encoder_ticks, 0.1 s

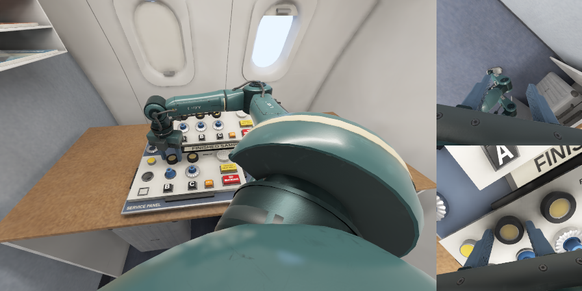R joints 78 61 -84 105 -96 88 109, 445 -298 61, 0 0 -100, -91 -42 0, 54. L joints 90 109 -70 130 -77 105 88, 239 438 196, 0 0 -100, 92 -40 0, 60. Torso joints 360. Base. Head -57 42. Camera 76 -70 475, 41 -62 -67, -83 -55 0
2939,2742,1097,3241,951,3048,3284,54,3073,3293,1249,3524,1170,3247,3053,60,360,0,0,2048,1405,2524

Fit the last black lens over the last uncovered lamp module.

2943,2742,1099,3242,954,3053,3284,60,3073,3293,1249,3524,1170,3247,3053,60,360,0,0,2048,1406,2524
